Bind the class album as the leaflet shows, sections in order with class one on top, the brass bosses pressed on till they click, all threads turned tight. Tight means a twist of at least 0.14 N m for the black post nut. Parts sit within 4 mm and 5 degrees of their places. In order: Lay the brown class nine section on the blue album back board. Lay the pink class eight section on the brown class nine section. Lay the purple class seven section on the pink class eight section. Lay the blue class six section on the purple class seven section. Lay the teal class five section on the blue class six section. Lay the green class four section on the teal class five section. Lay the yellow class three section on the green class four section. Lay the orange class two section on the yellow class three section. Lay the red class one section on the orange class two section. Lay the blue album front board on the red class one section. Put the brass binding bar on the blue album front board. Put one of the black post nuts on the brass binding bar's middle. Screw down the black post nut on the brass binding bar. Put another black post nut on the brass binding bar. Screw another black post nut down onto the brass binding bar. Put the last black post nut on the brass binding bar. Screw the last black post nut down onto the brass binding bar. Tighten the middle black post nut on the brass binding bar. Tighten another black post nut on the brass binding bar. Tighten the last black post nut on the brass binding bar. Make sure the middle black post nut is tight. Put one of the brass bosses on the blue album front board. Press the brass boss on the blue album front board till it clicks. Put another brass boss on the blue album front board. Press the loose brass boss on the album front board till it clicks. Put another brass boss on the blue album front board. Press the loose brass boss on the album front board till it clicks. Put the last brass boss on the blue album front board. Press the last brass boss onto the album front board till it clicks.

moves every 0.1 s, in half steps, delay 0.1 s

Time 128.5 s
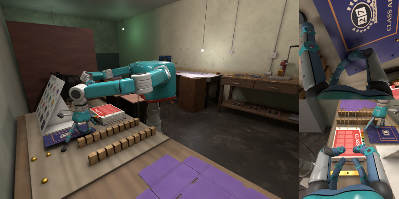C518 R401559502557543430425562477029t500479623i520500623m500521623r479500623e395541608 L413590413491600501407491537001t500507612i590500614m500493611r410500614e489528419

L503474499504500517500t500492493r500500499
L504474502503500514500t500491492i498500501m500511492r499500499
L504474502503500514500
L504476502503500514500t500489490i498500501m500512491
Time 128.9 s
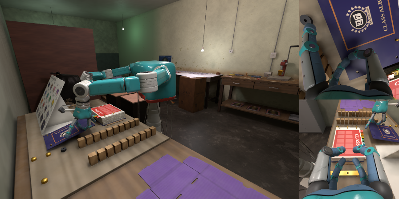C518 R401559502557543430425562477029t500479623i520500623m500521623r479500623e395541608 L412585413481598503409481536000t500507612i587500615m500493610r412500615e495526417

Lt500491493i498500501m500511492r498500498
Li498500501m500512491
Lt500492493i498500501m500513490
Lt500491493i498500501m500514489r497500498
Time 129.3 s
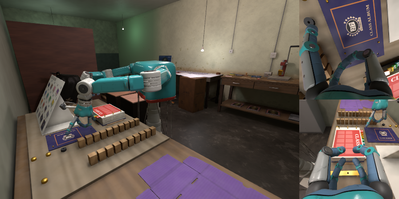C518 R401559502557543430425562477029t500479623i520500623m500521623r479500623e395541608 L413582413474596505411474536000t500504610i584500617m500495609r414500617e499525416

Lt500490492i498500502m500514488r497500498
L504498502500500496500t500491492i499500501r496500497
L506502500495502481500t500497495i504500498m500507493r496500497
L509506499492506467500t500507500i510500493m500495499
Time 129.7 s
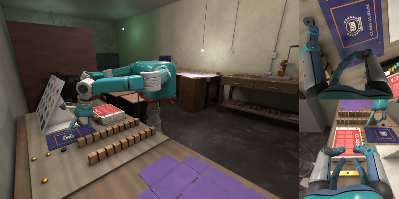C518 R401559502557543430425562477029t500479623i520500623m500521623r479500623e395541608 L413582413475597505410475536000t500503610i583500618m500495609r412500616e498525416

L512506498493506465500t500513502i512500491m500488502r492500493
L512504498494504472500t500511502i510500493
L506500500496502483500
L504498502t500502500r497500497
